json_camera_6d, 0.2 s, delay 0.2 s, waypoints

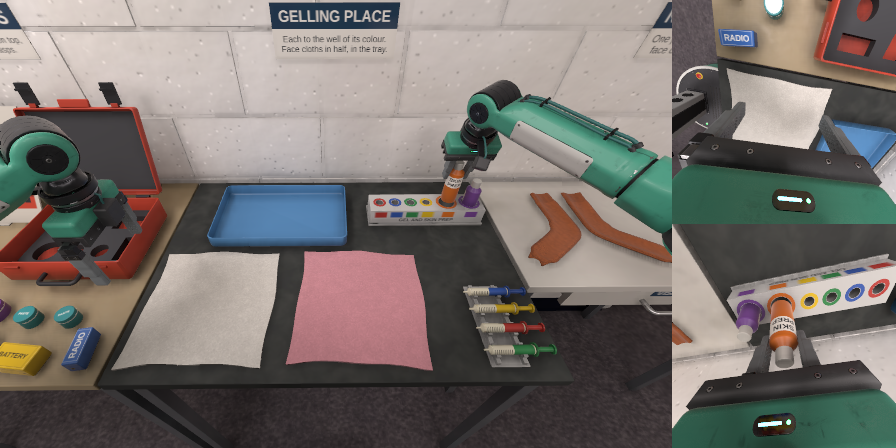R 299 -127 760, 0 47 88, -100 0 0, 37. L -393 50 549, 0 72 70, -1 -70 72, 110. Base. Head 0 44. Camera 1385, 0 -72 -70
{"right": {"position": [0.299, -0.127, 0.760], "rotation": [0.004, 0.881, -0.473, -1.000, 0.005, 0.000], "gripper": 0.037}, "left": {"position": [-0.393, 0.050, 0.549], "rotation": [-1.000, 0.011, -0.005, -0.011, -0.698, 0.716], "gripper": 0.110}, "base": [0.000, 0.000, 0.000], "head": [0.001, 0.770]}

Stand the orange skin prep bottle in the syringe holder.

{"right": {"position": [0.299, -0.127, 0.766], "rotation": [0.010, 0.882, -0.472, -1.000, 0.011, -0.001], "gripper": 0.032}, "left": {"position": [-0.393, 0.050, 0.549], "rotation": [-1.000, 0.021, -0.014, -0.024, -0.701, 0.713], "gripper": 0.110}, "base": [0.000, 0.000, 0.000], "head": [0.002, 0.769]}
